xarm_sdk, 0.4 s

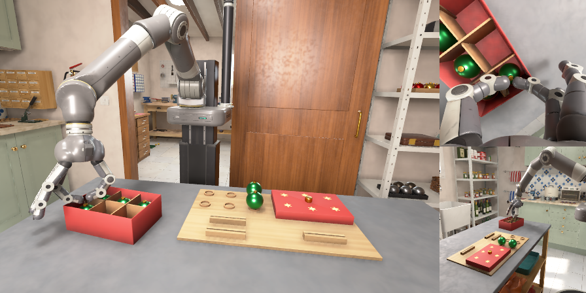R 731 -72 72, 20 11 -97, 76 -64 8, 4, tips 0 -18 158, 30 94 176, 0 10 160, -30 102 174. Camera 1202 390 370, -95 -20 -24, -21 98 3
arm.set_servo_cartesian([731.0, -71.7, 72.2, 175.2, -11.9, 50.7])
arm.set_gripper_position(23)
arm.move_thumb(0.0, -17.6, 157.9)
arm.move_index(30.3, 94.2, 175.8)
arm.move_middle(0.0, 9.9, 160.5)
arm.move_ring(-30.3, 102.3, 173.8)

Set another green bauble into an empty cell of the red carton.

arm.set_servo_cartesian([729.0, -66.0, 100.2, 175.5, -12.5, 50.7])
arm.set_gripper_position(119)
arm.move_thumb(0.0, -23.6, 158.0)
arm.move_index(30.3, 114.2, 164.8)
arm.move_middle(0.0, 20.9, 160.5)
arm.move_ring(-30.3, 115.3, 164.8)
